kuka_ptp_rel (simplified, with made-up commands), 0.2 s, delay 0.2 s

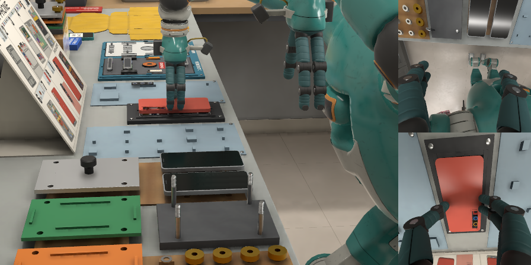R joints 118 79 -76 119 102 -88 -22, 461 -204 31, 0 0 -100, 2 100 0, 55, tips 0 -38 146, 12 34 147, -12 34 147. L joints 134 93 -52 134 -43 107 -8, 293 228 200, 0 0 -100, 0 -100 0, 126, tips 0 75 145, 12 -74 147, -12 -74 147. Torso joints 335. Base. Camera 561 1205 526, -10 -92 -38, -99 11 1

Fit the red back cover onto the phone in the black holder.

R: PTP_REL {A1 -0.25, A2 -0.11, A3 -0.08, A4 0.27, A5 -0.26, A6 0.25, A7 0.30}
R: GRIP(39.5)
